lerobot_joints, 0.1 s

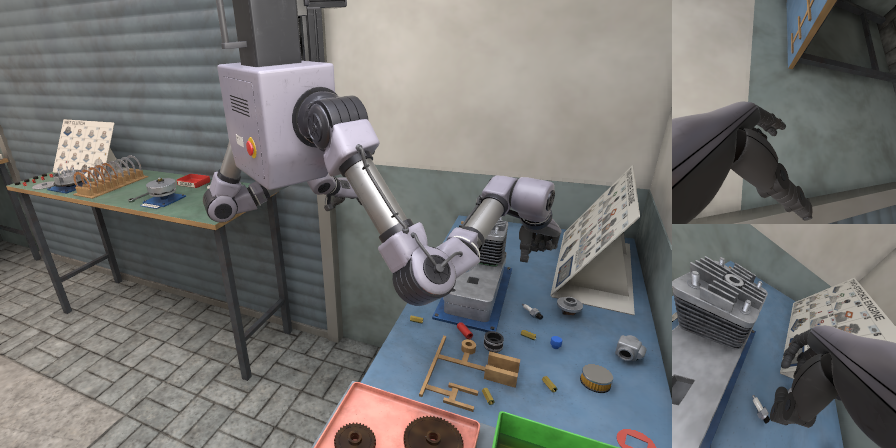R joints 0 43 116 48 -74 0, 465 -392 153, -5 1 -100, 94 33 -4, 15, tips 15 26 108, 23 67 109, 5 43 74, -11 40 66, -27 37 59. L joints -30 12 139 158 61 165, 344 282 110, 24 63 -74, -96 26 -8, 96, tips 15 12 123, 26 -105 124, 5 -106 125, -16 -106 122, -40 -102 103. Torso joints 482. Base. Camera -396 -986 707, 44 80 -42, 86 -50 -6
{"right_j1.pos": -0.2, "right_j2.pos": 43.4, "right_j3.pos": 116.3, "right_j4.pos": 48.1, "right_j5.pos": -73.9, "right_j6.pos": 0.0, "right_grip.pos": 15, "right_thumb_x.pos": 15.1, "right_thumb_y.pos": 25.7, "right_thumb_z.pos": 108.4, "right_index_x.pos": 22.7, "right_index_y.pos": 67.2, "right_index_z.pos": 109.2, "right_middle_x.pos": 5.0, "right_middle_y.pos": 43.3, "right_middle_z.pos": 74.2, "right_ring_x.pos": -11.3, "right_ring_y.pos": 39.8, "right_ring_z.pos": 65.8, "right_little_x.pos": -27.0, "right_little_y.pos": 37.3, "right_little_z.pos": 59.3, "left_j1.pos": -29.8, "left_j2.pos": 12.3, "left_j3.pos": 139.2, "left_j4.pos": 158.3, "left_j5.pos": 60.5, "left_j6.pos": 164.9, "left_grip.pos": 100, "left_thumb_x.pos": 15.0, "left_thumb_y.pos": 12.0, "left_thumb_z.pos": 123.1, "left_index_x.pos": 25.9, "left_index_y.pos": -105.4, "left_index_z.pos": 124.4, "left_middle_x.pos": 5.0, "left_middle_y.pos": -106.2, "left_middle_z.pos": 125.3, "left_ring_x.pos": -16.1, "left_ring_y.pos": -106.3, "left_ring_z.pos": 121.7, "left_little_x.pos": -39.7, "left_little_y.pos": -102.0, "left_little_z.pos": 103.2, "t1.pos": 482.4, "forward.pos": 0.0, "left.pos": 0.0, "turn_left.pos": 0.0}

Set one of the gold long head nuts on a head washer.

{"right_j1.pos": -3.3, "right_j2.pos": 45.3, "right_j3.pos": 116.2, "right_j4.pos": 47.8, "right_j5.pos": -69.6, "right_j6.pos": 1.6, "right_grip.pos": 15, "right_thumb_x.pos": 15.0, "right_thumb_y.pos": 25.7, "right_thumb_z.pos": 107.8, "right_index_x.pos": 22.5, "right_index_y.pos": 67.3, "right_index_z.pos": 109.2, "right_middle_x.pos": 5.0, "right_middle_y.pos": 43.5, "right_middle_z.pos": 73.7, "right_ring_x.pos": -11.4, "right_ring_y.pos": 39.7, "right_ring_z.pos": 65.8, "right_little_x.pos": -27.2, "right_little_y.pos": 37.2, "right_little_z.pos": 59.3, "left_j1.pos": -30.0, "left_j2.pos": 12.1, "left_j3.pos": 139.2, "left_j4.pos": 158.3, "left_j5.pos": 60.4, "left_j6.pos": 164.9, "left_grip.pos": 100, "left_thumb_x.pos": 15.0, "left_thumb_y.pos": 11.9, "left_thumb_z.pos": 123.1, "left_index_x.pos": 25.9, "left_index_y.pos": -105.4, "left_index_z.pos": 124.4, "left_middle_x.pos": 5.0, "left_middle_y.pos": -106.2, "left_middle_z.pos": 125.3, "left_ring_x.pos": -16.1, "left_ring_y.pos": -106.3, "left_ring_z.pos": 121.7, "left_little_x.pos": -39.7, "left_little_y.pos": -102.0, "left_little_z.pos": 103.2, "t1.pos": 482.3, "forward.pos": -0.1, "left.pos": 0.0, "turn_left.pos": 0.0}
